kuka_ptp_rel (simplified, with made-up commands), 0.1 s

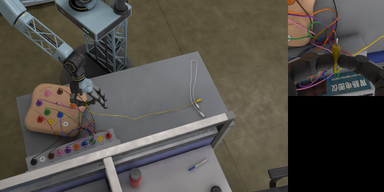R joints 10 60 78 120 -85 48 -27, 488 487 197, 15 36 -92, -76 64 13, 4, tips 0 -15 157, 30 95 176, 0 12 159, -30 97 176. Torso joints 548. Base. Camera 952 1186 1811, -39 -28 -88, -67 74 6

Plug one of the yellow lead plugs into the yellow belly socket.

PTP_REL {A1 2.81, A2 1.64, A3 0.87, A4 -0.25, A5 0.10, A6 -1.82, A7 -7.16}
GRIP(0.0)
SET_torso({t1 -1.9})
